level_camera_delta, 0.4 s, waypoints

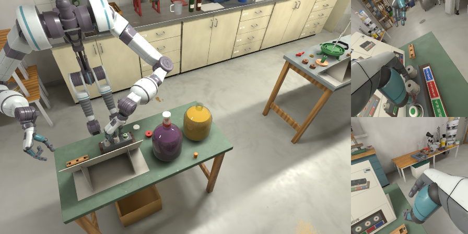R -698 1021 656, 63 75 -20, -30 0 -95, 24, tips 21 27 153, 22 89 155, 8 54 93. L -366 1087 822, 1 100 2, 77 -2 64, 23, tips 21 -28 153, 22 -88 155, 9 -53 91. Base. Camera 1185, 1 74 68, 100 -1 0

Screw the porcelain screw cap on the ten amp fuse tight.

R500500500500500500501t500499500i500500500m500500500 L500500500498413500499t500500500i500500500m500499501 B500500500
